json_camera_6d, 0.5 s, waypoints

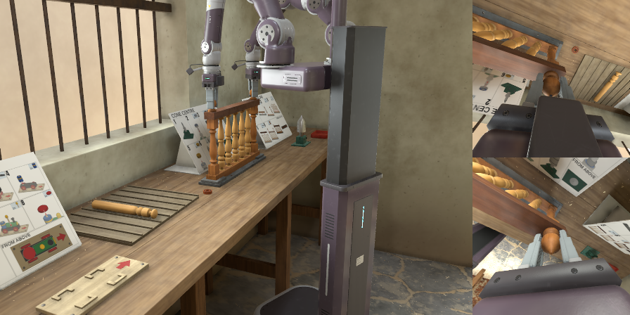R 82 -304 2041, 3 96 26, -27 -25 93, 34. L -95 -208 1687, 0 97 26, -28 25 -93, 33. Base. Camera 1378, -1 -97 -26
{"right": {"position": [0.082, -0.304, 2.041], "rotation": [-0.961, 0.096, -0.258, -0.274, -0.248, 0.929], "gripper": 0.034}, "left": {"position": [-0.095, -0.208, 1.687], "rotation": [0.959, 0.070, -0.273, -0.282, 0.246, -0.927], "gripper": 0.033}, "base": [0.000, 0.000, 0.000]}

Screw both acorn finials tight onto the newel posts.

{"right": {"position": [0.082, -0.305, 2.041], "rotation": [-0.963, 0.094, -0.251, -0.267, -0.249, 0.931], "gripper": 0.050}, "left": {"position": [-0.094, -0.208, 1.687], "rotation": [0.951, 0.077, -0.299, -0.309, 0.244, -0.919], "gripper": 0.051}, "base": [0.000, 0.000, 0.000]}
